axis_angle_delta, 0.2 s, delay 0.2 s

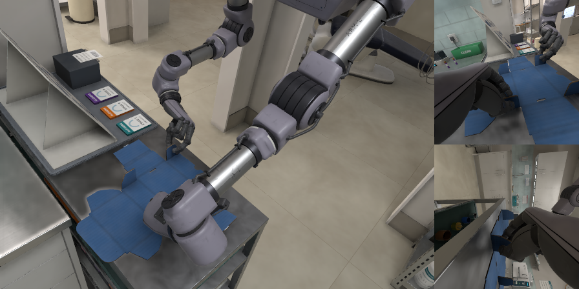R 350 -80 33, 73 31 -60, -23 95 22, 9, tips 15 34 124, 21 57 125, 5 58 125, -11 41 66, -27 38 59. L 511 82 42, -39 -21 -90, -15 97 -17, 8, tips 15 -34 124, 21 -58 125, 5 -56 125, -11 -40 66, -27 -38 60. Base. Camera 837 384 697, -61 -40 -68, -65 75 15

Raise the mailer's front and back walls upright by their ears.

right position: 0.0 0.0 -0.2; gripper: 0.0; thumb: 0.0 0.6 0.0; index: 0.0 -0.7 0.0; middle: 0.0 -0.7 0.0; ring: 0.0 0.0 0.0; little: 0.0 0.0 0.0
left position: 0.0 0.0 -0.1; rotation: 0.49 -0.86 -0.16 0.2; gripper: 0.0; thumb: 0.0 -0.4 0.0; index: 0.0 0.5 0.0; middle: 0.0 0.4 0.0; ring: 0.0 0.0 0.0; little: 0.0 0.0 0.1
base: 0.0 0.0 0.0
